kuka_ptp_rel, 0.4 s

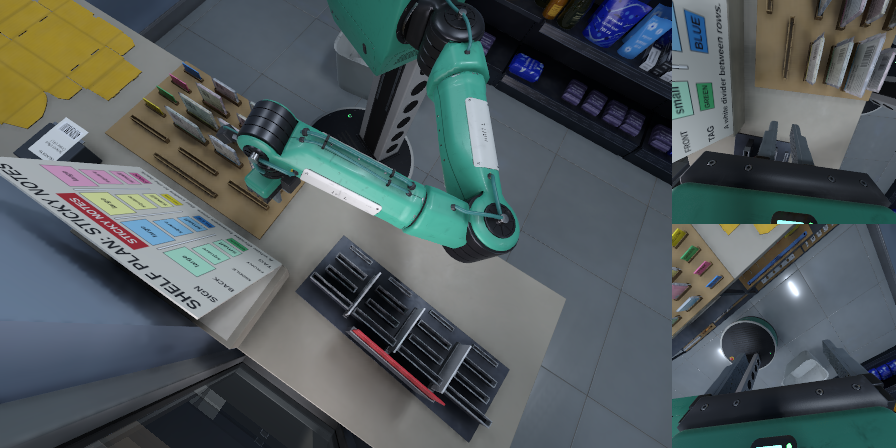R joints 153 81 -118 119 -64 116 -139, 378 -440 340, 0 0 -100, 0 -100 0, 110. L joints 87 63 -74 115 94 -103 -15, 510 324 181, 0 0 -100, -92 -38 0, 19. Torso joints 575. Base. Camera 591 595 795, -23 -24 -94, -86 51 8

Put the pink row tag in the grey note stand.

R: PTP_REL {A1 0.02, A2 0.05, A3 0.01, A4 0.03, A5 0.00, A6 0.03, A7 0.00}
L: PTP_REL {A1 -0.86, A2 -12.75, A3 -0.70, A4 -1.10, A5 -1.61, A6 0.35, A7 12.56}
